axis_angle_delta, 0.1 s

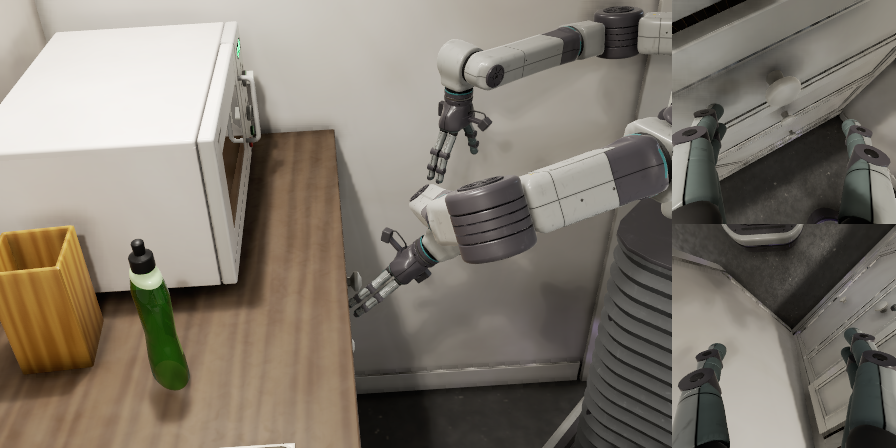R 557 96 200, 0 0 -100, 0 100 0, 126, tips 0 -75 146, 12 74 147, -12 74 147. L 525 420 62, 62 28 -73, 26 -96 -15, 126, tips 0 75 145, 12 -74 147, -12 -74 147. Camera -212 1262 1017, 57 -58 -58, -73 -68 -5

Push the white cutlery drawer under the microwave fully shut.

right position: 0.0 0.0 0.0; rotation: 0.71 -0.70 -0.08 0.1
left position: 1.3 1.2 0.0; rotation: -0.11 -0.15 -0.98 0.4; index: 0.0 -0.2 -0.1
